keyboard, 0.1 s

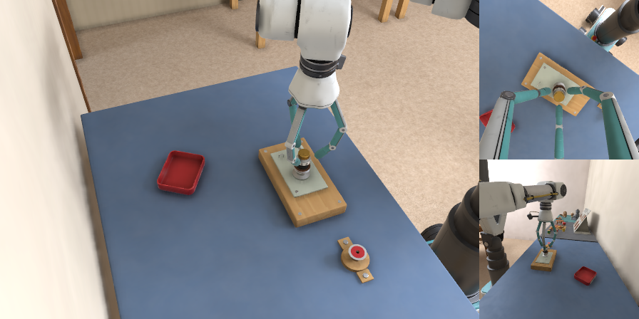R 129 660 610, 0 100 0, 39 0 -92, 39, tips 0 -26 200, 23 13 200, -22 13 200. Camera 759, 0 75 67, 100 0 0

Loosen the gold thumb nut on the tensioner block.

> d1 s1
